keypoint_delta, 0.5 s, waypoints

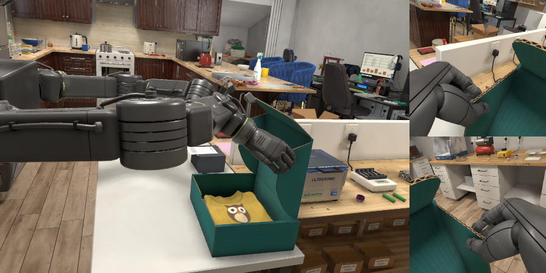R 218 265 678, 63 64 44, 57 0 -82, 0, tips 16 37 102, 20 48 105, 3 46 104, -10 47 101, -23 46 92. L 157 264 940, 76 64 -11, -15 0 -99, 0, tips 15 -36 102, 16 -48 105, 4 -46 104, -11 -48 101, -23 -46 92. Base. Camera 1302, 3 31 95, 100 -9 0

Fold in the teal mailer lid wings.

R498499514499500499499500498t498518491i497485494m500498499r500498500l500500500 L504500487499502502499502502t501481491i500516493m500502500r500502500l500500500 B500500500
